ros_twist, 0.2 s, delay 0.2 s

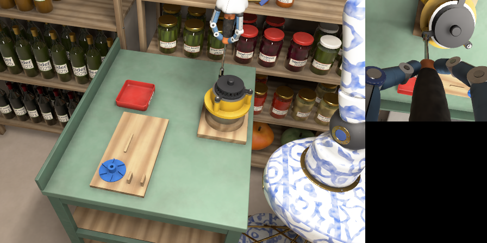R 397 -298 319, 1 2 -100, 28 96 3, 19, tips 0 -15 146, 16 10 146, -15 9 147. Base. Camera 386 595 879, 10 -67 -73, -98 -18 3

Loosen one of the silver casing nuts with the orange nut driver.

twist: {linear: {x: -0.001, y: -0.001, z: 0.027}, angular: {x: -0.01, y: 0.01, z: -0.47}}
gripper: {position: 0.004}
thumb: {thumb_x: 0.000, thumb_y: 0.000, thumb_z: 0.000}
index: {index_x: 0.000, index_y: 0.000, index_z: 0.000}
middle: {middle_x: 0.000, middle_y: 0.000, middle_z: 0.000}
cmd_vel: {linear: {x: 0.000, y: 0.000}, angular: {z: 0.00}}
